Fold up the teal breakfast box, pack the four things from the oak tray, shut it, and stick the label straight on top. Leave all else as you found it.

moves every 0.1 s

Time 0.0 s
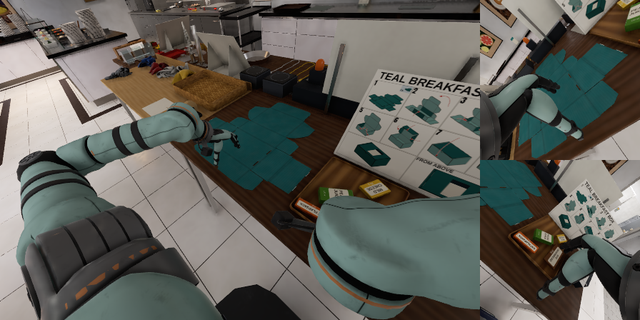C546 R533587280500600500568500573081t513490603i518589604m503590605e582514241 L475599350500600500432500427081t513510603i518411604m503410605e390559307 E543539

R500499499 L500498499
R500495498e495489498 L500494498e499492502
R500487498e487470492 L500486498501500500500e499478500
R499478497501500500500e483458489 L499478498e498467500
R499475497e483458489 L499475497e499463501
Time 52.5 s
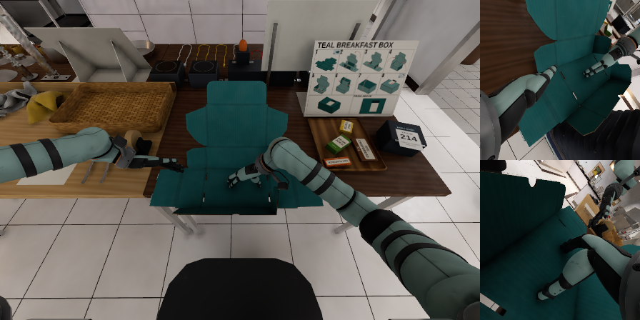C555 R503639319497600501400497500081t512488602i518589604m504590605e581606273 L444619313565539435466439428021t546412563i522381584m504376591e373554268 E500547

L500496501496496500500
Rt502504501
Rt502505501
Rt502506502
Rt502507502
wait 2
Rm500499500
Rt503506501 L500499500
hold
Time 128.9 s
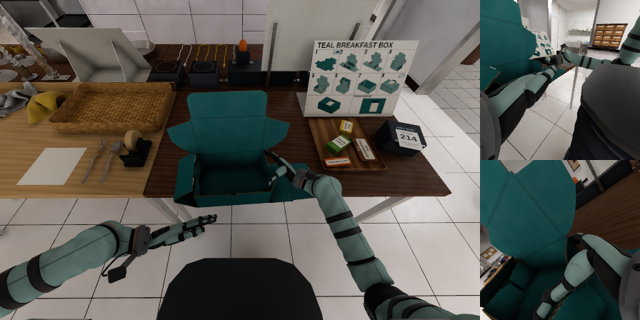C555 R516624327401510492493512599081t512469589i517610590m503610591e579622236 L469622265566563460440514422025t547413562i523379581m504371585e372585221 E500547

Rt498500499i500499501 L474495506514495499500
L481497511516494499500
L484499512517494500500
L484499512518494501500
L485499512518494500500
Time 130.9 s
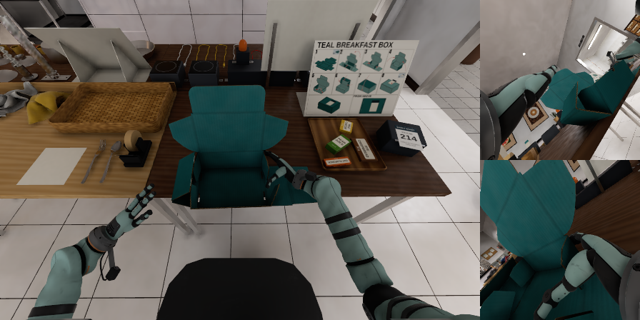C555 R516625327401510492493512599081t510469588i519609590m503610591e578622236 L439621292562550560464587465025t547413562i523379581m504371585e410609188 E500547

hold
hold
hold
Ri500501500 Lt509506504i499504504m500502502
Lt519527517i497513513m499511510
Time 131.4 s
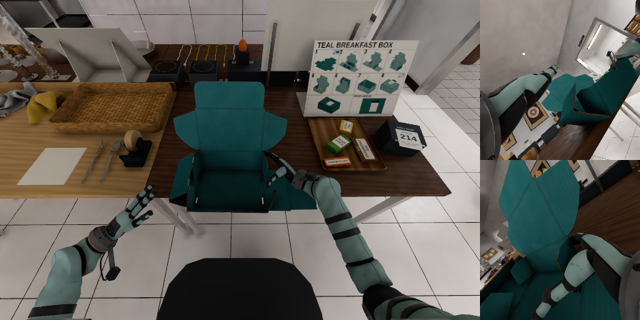C555 R516625327401509492493511599081t512469589i518610590m503610591e578622236 L439621292562550560464586465026t551415564i522381583m504372587e410609188 E500547

Lt512553533i496523519m499523516
Lt484573538i496523516m500531515
Lt452576527i498518511m500526511
Lt456552512i499512506m500517505
Ri500499500 Lt469529500m500509502
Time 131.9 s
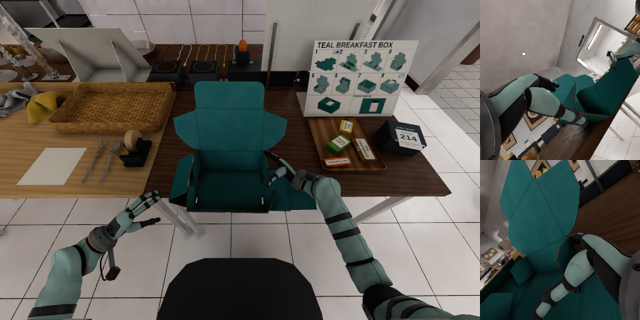C555 R516625327401509492493511599081t512469589i517611590m503610591e578622236 L439621292562550560464586465081t522503605i518408603m503407605e410609188 E500547

hold
R501498499t500502503i500495504m501498503 L501498497t493505499
R503498500499501500500t500508507i500490508m501492507 L504496486499502501500
R505498502498502500500t500512509i500488509m500488509 L508494475497505502500
R506497502497502500500i500487509m500487509 L510495472492506502500
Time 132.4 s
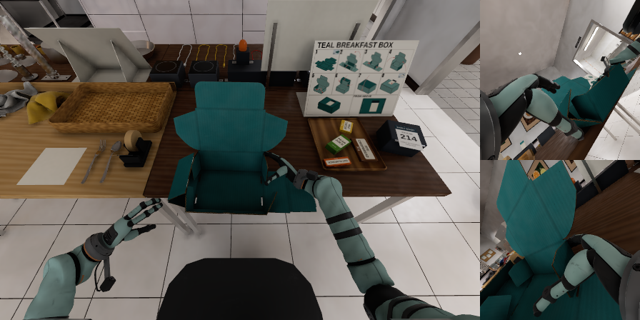C555 R517625328401509494495514599081t512477596i517601597m503602598e578622236 L441620284564554555460584464081t513510603i518411604m503410605e409606184 E500547

R507497503496503500500t500507505i500502498m500487508 L511497476486507502500
R508497503496503499500m500488506 L511499482483507502500
R507497504497503500500t500504502m500487503 L510499486483506502500e468477501
R507498504497504500500t500505502m500500499e500501499 L509499487483506502500e466477506
R509497503496504500500t500507503m500504498e502500499 L509500488482507502500e468478510
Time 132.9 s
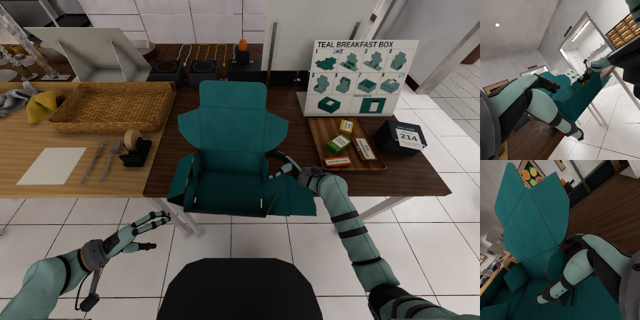C555 R521624330400509500502521598081t512485601i517604594m503588604e581621236 L447620274566570527452567444081t513511603i518411604m503410605e395593181 E500547

R513497501497503500500t500507504m500506499e506498498 L509500488483507502500e470479514
R517497499498502501500t500507503m500503500 L510500488483506502500
R520496495500501502500t500509502 L510500488483506502500
R521495494502500502500t500507502i500495503m500497501 L510500488482506502500
R518492497503500502500t500498499i500498501m500498501 L510500487482506502500
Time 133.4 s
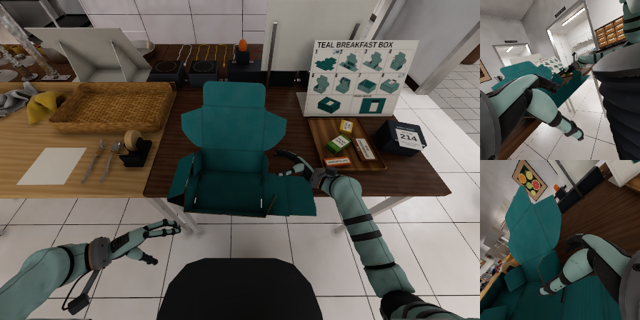C555 R531622329400507502504521598081t512495605i517602595m503592604e585620233 L452621267564576494442544431081t513511603i518411604m503410605e379582192 E500547

R511488501504500502500t500498500i500494505m500492502 L510500488483506502500
R503486505504500502500t500497499i500490507m500496501 L510500488483506502500
R497486506503499501500i500489507m500496501 L509501488482506502500
R496488505502499501500t501500500i500487506m500495500 L509501488482506501500
R497491504i500488504 L510501489484506501500
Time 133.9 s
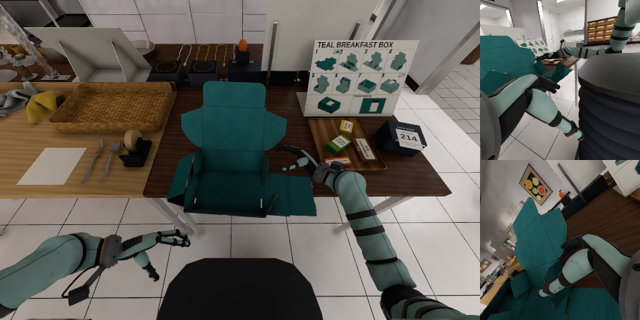C555 R532616332400505501502516599081t513492604i517589604m503585605e586620235 L457623260560571462433518428081t513511603i518411604m503410605e369574208 E500547

L509500490487505502500
L506500492490504501500
Rt500503500 L503499495494502501500
Rt500512502i500494501m500496500
Rt500523502i500487501m500492500
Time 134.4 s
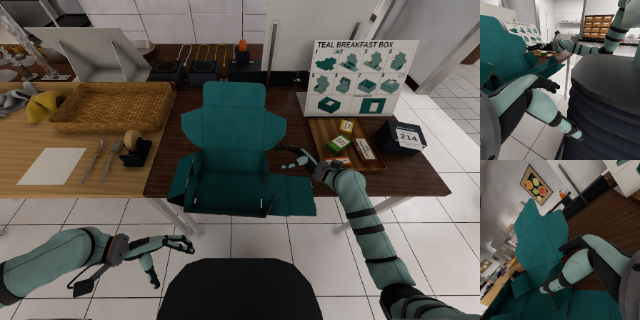C555 R531615332400504502502516599069t513499605i517580606m504581605e586619236 L459623257556567451430507429081t513511603i518411604m503410605e367573215 E500547

Rt499500500i501500500m500501500
Rm500503500
Ri500508499
Rt500495499 L501499500
hold
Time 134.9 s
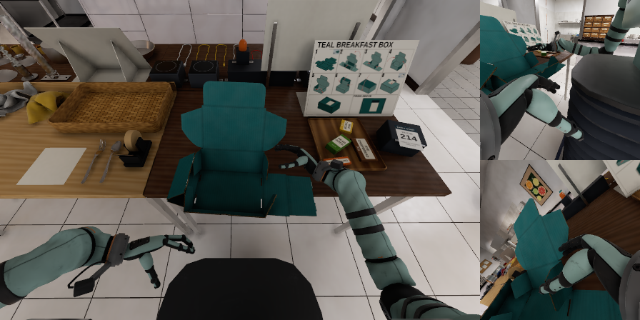C555 R531616332400504502502516599072t512497605i518582606m503582605e586619236 L459623257556567451430507429081t513511603i518411604m503410605e367574216 E500547

L501499499
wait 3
Lt515491502i500494498m500497500
Lt539469498i502483491m500487497
Lt550443484i503476485m500476492
Lt535426467i504474479m500468485
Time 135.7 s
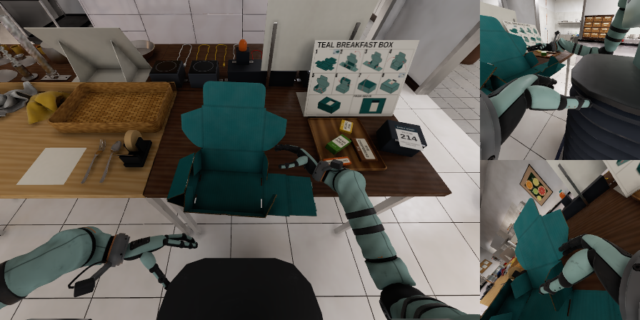C555 R531616332400504502502516599073t512497605i517582606m503582605e586619236 L459623257556567451430507429069t558475598i520394595m503393601e367574216 E500547

Lt501428461m500478488
Lm500488490
Lm500493493
Lt489492497
L503499499t493496499
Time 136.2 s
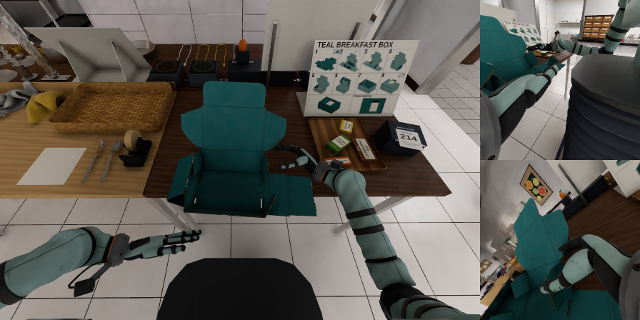C555 R531616332400504502502516599073t512497605i517582606m503582605e586619236 L459623257556567451430507429025t550415564i522382585m503371586e367574216 E500547

L514501501501501499500t496498499m500499499
L527504503502502499500m500499498
L540507505503502500500
L549508506504502501500e527551522
L552509506505503500500m500499498e536554520
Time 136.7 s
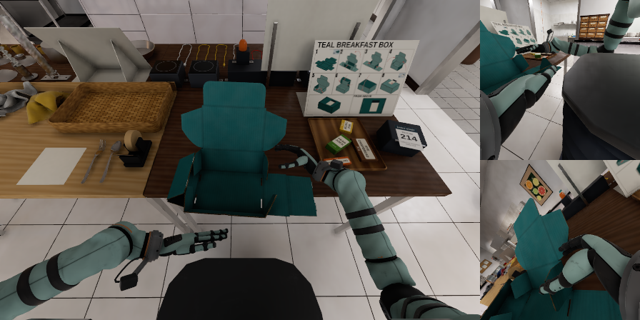C555 R531616332400505502502516599073t512497605i517582606m503582605e586619236 L479627259555569452427511433023t546413563i522382585m503372587e375591224 E500547

L551509506505503500500m500499498e540550519
L543506509e537539517
L532503513502499500500
L519501515502498500500
L510500515501497501500
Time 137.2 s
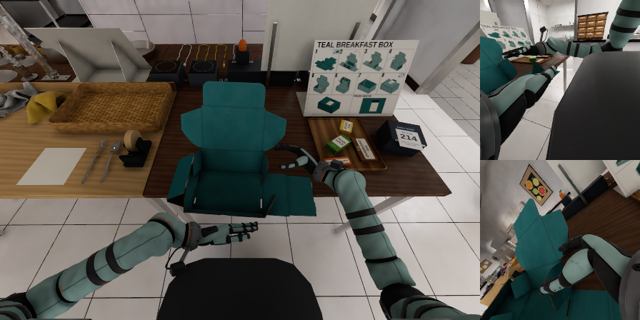C555 R531616332400504502502516599073t512497605i517582606m503582605e586619236 L496630266554571454426514434023t547413563i522382584m503373589e392609233 E500547

L507499515501497500500
L507499515501497500500
L507499514500497500500
L506499512500497500500
L503499507
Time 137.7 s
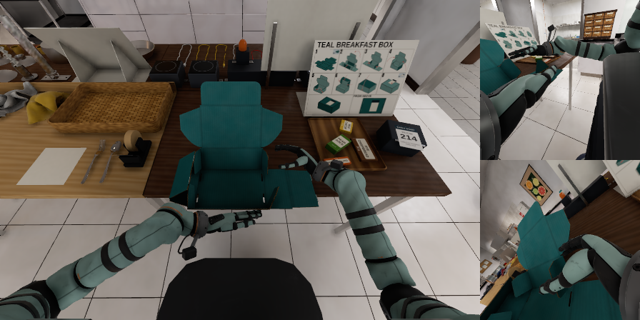C555 R531616332400504502502516599073t512497605i517582606m503582605e586619236 L500630274556571457430514430023t547413563i522382584m503374589e396612238 E500547

L501499502
hold
hold
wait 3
L499499499
hold
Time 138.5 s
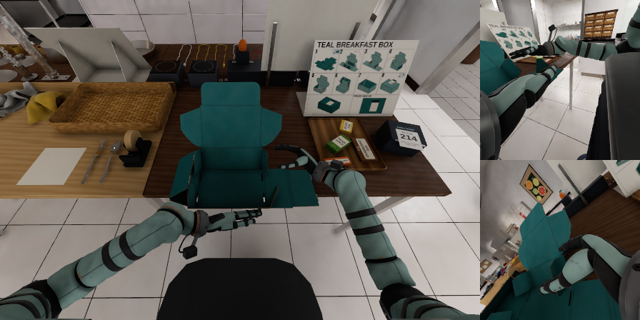C555 R531616332400504502502516599073t512497605i517582606m503582605e586619236 L500630274556571458430514430023t547413563i522381584m503373589e397612238 E500547

Li500498497
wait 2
R491497501t500495499i500505499m500505500
R482496503499499500500
R478496504498499500500
R477497504498499500500m500502500e488503510
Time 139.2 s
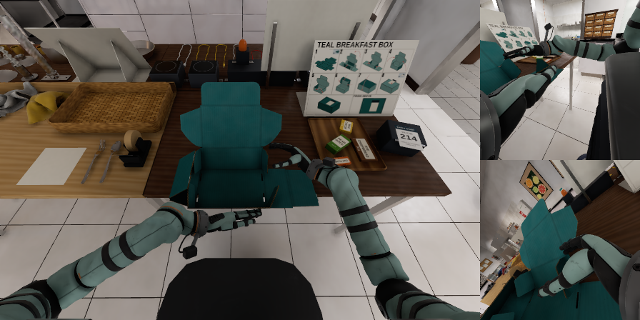C555 R525615334400504500501518598081t512493604i518587605m503586605e584620239 L500630274556571458430514430023t547413563i522382584m503373589e397612238 E500547

R479500503
R483502501
R491501496
R497501492
R500499489
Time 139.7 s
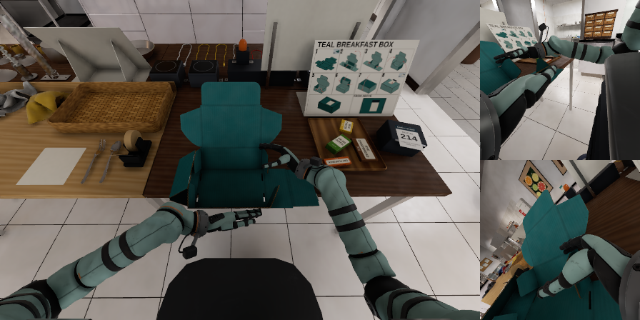C555 R518616333400504500501519598081t512492604i518587605m503587605e580621239 L500630274556571458430514430023t547413563i522381584m503373588e397612238 E500547

R500497487501500500500
R500497487502500500500 L500499500
R500497487 L501499502
R501497487501499500500 L501498503
R501498487502499500500m499499500 L501498502m500497496
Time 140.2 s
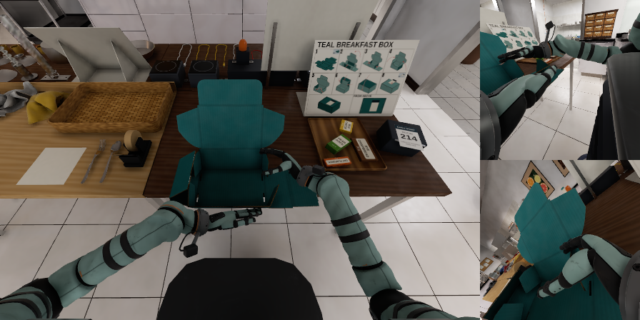C555 R518615327400505500501517599081t512492604i518587605m504588605e581622233 L500630275556571457430514430023t547413563i522381584m504373589e397612239 E500547

R500499487 L501499502m500497495
R500500487501500501500 L501499502m500497495
R500501487501500501500m499499500 L501499503m500496494
R500501487502500500500 L501499503m500496493
R500502487e496501487 L501499502m500496493
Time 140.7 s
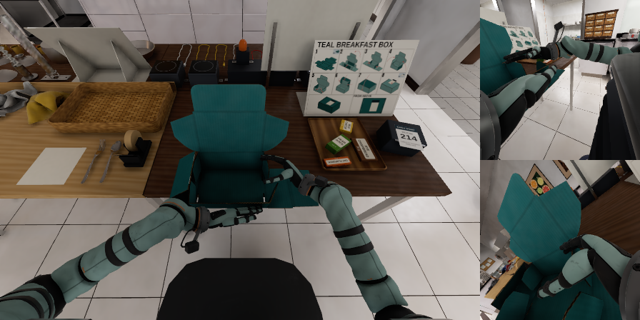C555 R518616320400504500501513599081t512492604i518587605m504587605e580622226 L501630277556571457430514430023t547413563i522381584m504373589e398612241 E500547

R500502489501500500500e495501488 L501499502m500496493
R500503493504499500500 Lm500496492
R500503496506499500500
R501503497507500500500 Lm499497492
R500503498508500501500 L500498500
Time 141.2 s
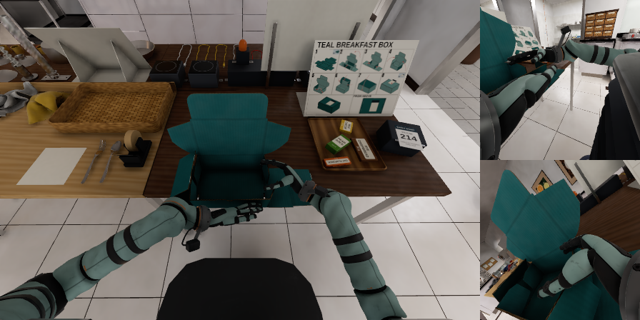C555 R518618317400505500500504600081t512492604i518587605m504587605e577623222 L501631277556571457430514430024t547413563i522381584m504371583e398612242 E500547

R500502499507499501500m498499500 Li500500499m499498495
R500502499505499500500 Lm499498497
R500501499504500500500
R500501499504500500500 Li500499499m500498500
R500500499503500500500 Li500499499
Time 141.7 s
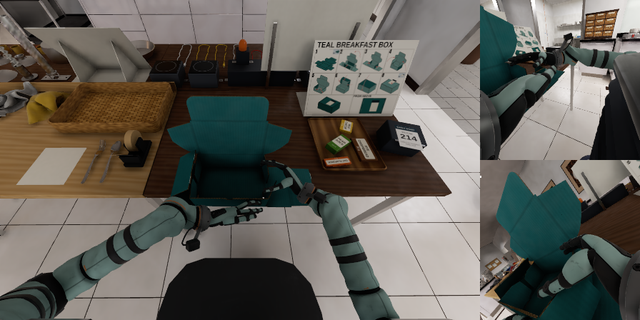C555 R518619316400504500499494600081t512492604i518587605m503587605e574624221 L501630277556571458430514430024t547413563i522383586m503369580e398612242 E500547

R500500499503500500500 Lm500500501
Rm500500501 Li500499498m500500501
Lm500500501
L500499499m500502503
Li500499499m500502504
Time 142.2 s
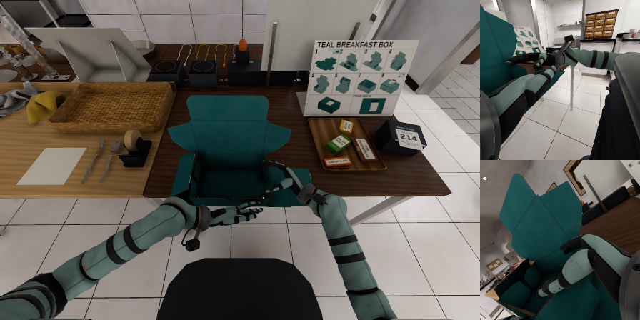C555 R518620316400504500499491600081t513492604i518587605m503587606e573624221 L501630277556571458430514430024t547413563i522383586m504369582e398612242 E500547

Rt499503501i500496501m500498500 L498499498i501496496
R500500499m501496500 L490496490500501500500m500502503
R500501500 L479493483m500501502
R500501501t499505501i500497501m500501500 L466491481497500498500i500499499e468479478
R500501501t499511501i500494501m499499500e505499503 L456489481494500497500e461468475
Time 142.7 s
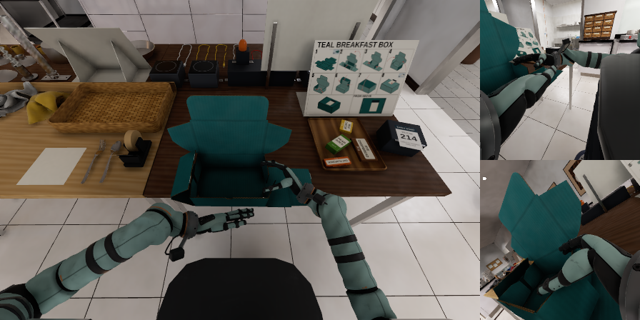C555 R518620317400504500499491600077t514495605i517583606m505585606e573624222 L492628272557570456430514430025t547413563i522380583m504371586e389607235 E500547

Rt499517501i500490501m499497500 L451487483493499497500i500499499e459459476
L450487485493499497500m500500499e462454474
Rt498507500i500496500m499497500 L450488489496498497500i500499499m500499499
Rt498498500i500502500m498497500 L453488493501497496500i500499499m500500499
Rt498493500i500505500 L464492501508496497500
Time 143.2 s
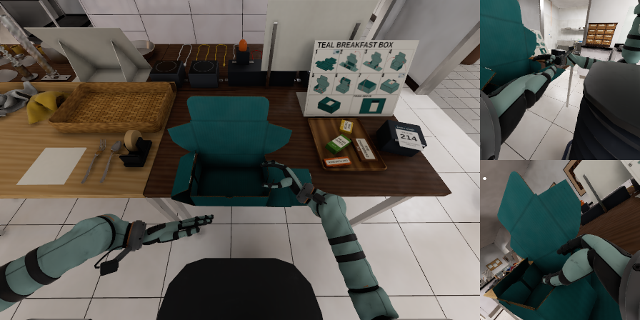C555 R518620317400504500499491600056t515509606i517574607m505582606e574624222 L465622265563563454433513427026t547413563i522379582m504370585e371583219 E500547

Rt498492500i500505500m498499500 L477496509514495498500m500501501
Rt498493499i500504499m499500500 L484498513517494498500
Rt498494499i500503499m499501500 L486498513517494499500
Rt498495499i500503499 L487498513517494499500
L487499513518494499500
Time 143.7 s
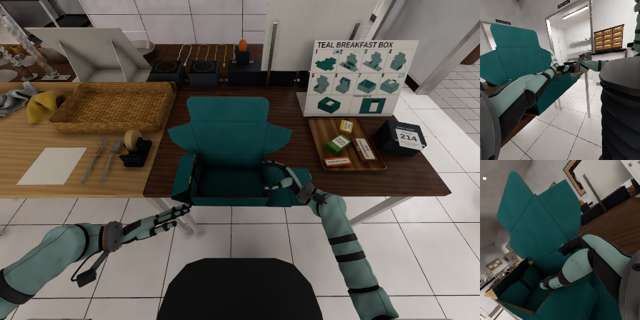C555 R518620317400504500499491600068t515501606i517580606m505582606e575624222 L455621273568571482442537428025t547413563i522379581m504371586e375584205 E500547

Rt497496499m499501500 L487499513518494499500
Ri500501500 L487499513517494499500
L488499513517494499500
L487499514517494499500
L487499514517494499500
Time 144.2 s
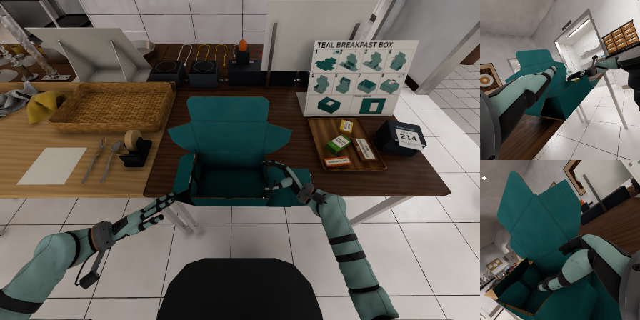C555 R518620317400505500499491600072t516498605i518582606m505582606e575624223 L448621280570570510450559437025t547413563i522379581m504371586e386594194 E500547

L487499513518494499500
L488499513518494499500
L488499514517494499500
L487500514517494499500
Rt497498500 L488500513516494499500
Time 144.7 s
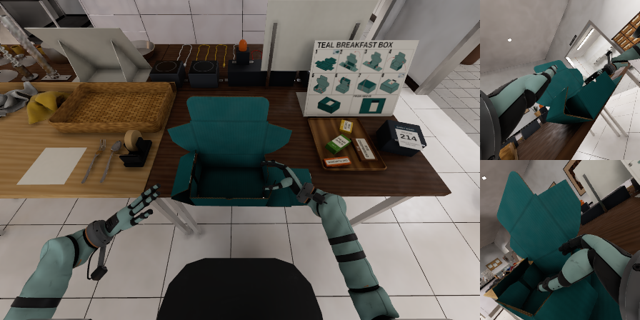C555 R518620317400505500499491600072t516498605i518582606m505582606e575624223 L440621290569558543458580457025t547413563i522379581m504371586e400606192 E500547

L490499511513495499500
L493499508510497500500
L497499504505498500500
Rt497502500i500499500
Rt497504500i500498500m499499500 L500499500
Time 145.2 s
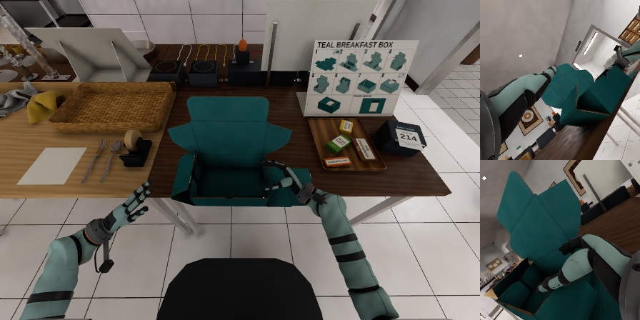C555 R518620317400505500499491600071t516498605i518581606m505582606e575624223 L436621294567550555462587468025t547413563i522379581m504371586e406610194 E500547

hold
Rt497501500
Rt497499500i500501500m499500500
Rt497498500 L501499500
Rt497498499
Rt497498499i500501500m499501500
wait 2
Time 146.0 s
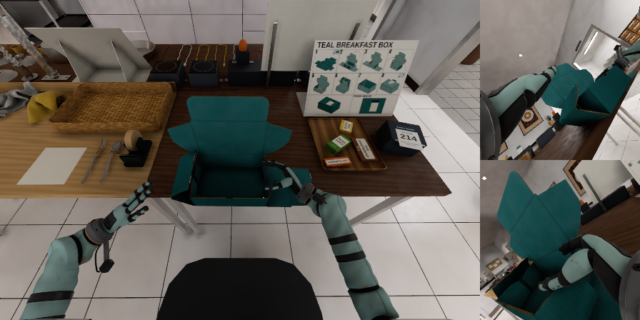C555 R518620317400504500499491600071t516499605i518582606m505583606e575624223 L437621294567550555461586468025t547413563i522379581m504371586e406610194 E500547

Rt497498500
hold
Lt511508504i499505505m500502502
Lt519530519i497515514m500510509
Lt510555533i496524519m500524516
Lt480574538i497525517m500534516
Lt454572526i498518510m500527511
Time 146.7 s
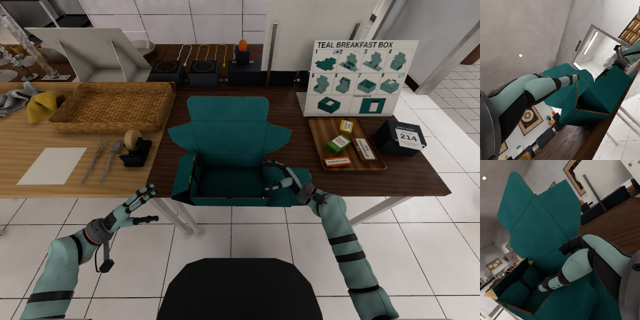C555 R518620317400505500499491600073t516497605i518582606m505583605e575624223 L437621294567550555461586468050t560460593i519400599m504393601e406610194 E500547

Lt455550510i499511505m500516504
Lt473527500m500507501
Lt490512497
Lt494505498
Rt497502500i500499500m499499500 Lt495502499
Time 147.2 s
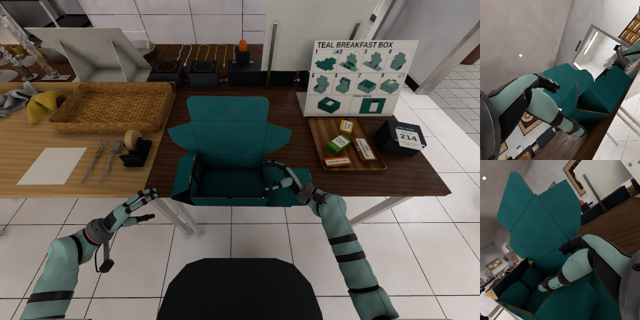C555 R518620317400504500499491600073t516497605i518582606m505583605e575624223 L437621294567550555461586468081t516510603i518411604m504410605e406610194 E500547

hold
hold
hold
Rt497499499m498500500
Rt497498499i500501500
hold
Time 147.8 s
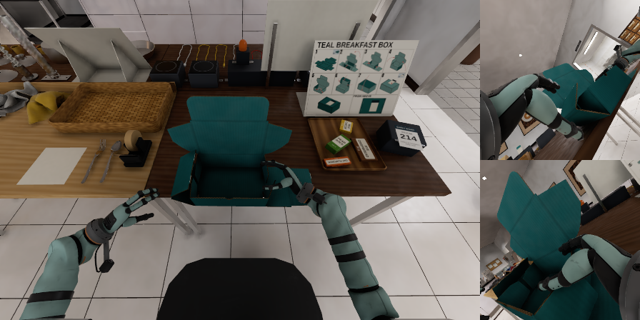C555 R518620317400504500499491600071t516499605i518582606m505582605e574624223 L437621294567550555461586468081t512511603i518411604m504410605e406610194 E500547

Rt497497500
Rm499501500
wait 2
Rt497502500i500499500m499499500
Rt497504500i500498500
Rt497504500i500497501
